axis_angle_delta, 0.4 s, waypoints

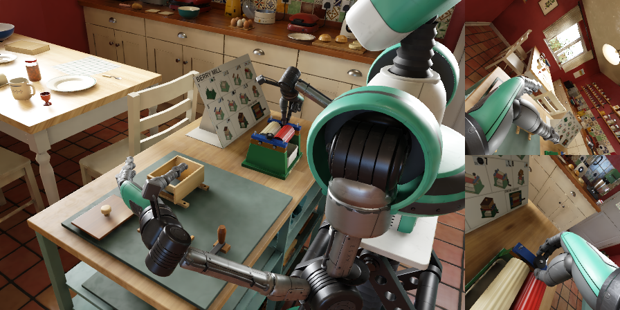R 420 -436 149, 0 -1 -100, 20 -98 1, 25, tips 13 25 124, 24 65 126, 5 65 126, -10 41 56, -22 42 51. L 409 279 322, 31 -95 8, -95 -30 12, 96, tips 15 12 123, 21 -106 124, 4 -106 125, -13 -107 122, -28 -104 102. Base. Camera -33 735 738, 42 -74 -52, -85 -52 5

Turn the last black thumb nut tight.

right position: 0.2 0.2 0.0; rotation: 0.01 0.01 1.00 42.6; gripper: 4.2; thumb: 0.2 -1.1 0.0; index: 0.0 1.0 -0.1; middle: 0.0 1.1 -0.1; ring: 0.0 -0.1 0.4; little: 0.0 -0.2 0.3
left position: 0.1 0.0 -0.1
